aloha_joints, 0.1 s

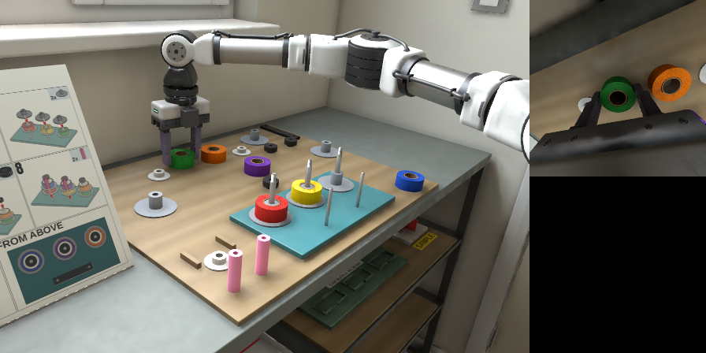R joints 18 94 -96 57 97 -87 46, 897 115 33, 0 0 -100, -14 -99 0, 57. Torso joints 564. Base. Camera 185 676 404, 59 -70 -41, -74 -67 7
[0.322, 1.648, -1.671, 0.994, 1.690, -1.526, 0.806, 0.52, 0.564, 0.000, 0.000, 0.000]

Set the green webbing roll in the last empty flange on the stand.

[0.407, 1.701, -1.661, 1.133, 1.728, -1.542, 0.859, 0.44, 0.564, 0.000, 0.000, 0.000]
